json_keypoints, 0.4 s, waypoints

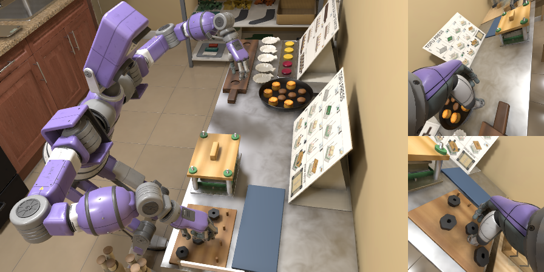R 487 -360 43, 0 0 -100, 97 22 0, 44, tips 15 17 124, 24 76 126, 6 76 125, -10 40 66. L 494 363 151, 1 -1 -100, -70 71 -1, 42, tips 15 -18 125, 23 -76 125, 6 -75 126, -10 -40 66. Base. Camera 728 -914 936, -24 72 -65, 97 23 -10
{"right": {"points": [486.4, -360.0, 163.1, 455.5, -366.9, 43.0, 517.8, -352.7, 43.2], "thumb": [15.1, 17.3, 124.4], "index": [23.6, 76.5, 125.6], "middle": [6.2, 75.9, 125.0], "ring": [-9.7, 40.1, 65.8]}, "left": {"points": [492.9, 363.8, 270.6, 471.6, 385.3, 150.4, 515.6, 340.9, 150.9], "thumb": [15.0, -18.1, 124.6], "index": [23.5, -75.7, 125.4], "middle": [6.1, -75.5, 125.9], "ring": [-9.7, -40.1, 66.0]}, "base": [0.0, 0.0, 0.000]}

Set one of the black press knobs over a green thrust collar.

{"right": {"points": [485.6, -359.1, 149.1, 461.9, -365.3, 29.0, 511.4, -354.3, 29.3], "thumb": [15.2, 24.5, 124.5], "index": [23.6, 67.6, 125.6], "middle": [6.1, 70.1, 125.0], "ring": [-9.7, 40.3, 65.3]}, "left": {"points": [492.0, 362.6, 271.3, 470.8, 384.7, 151.1, 514.5, 339.7, 151.5], "thumb": [15.0, -18.2, 124.6], "index": [23.5, -75.4, 125.4], "ring": [-9.7, -40.1, 65.4]}, "base": [-0.1, 0.7, 0.000]}
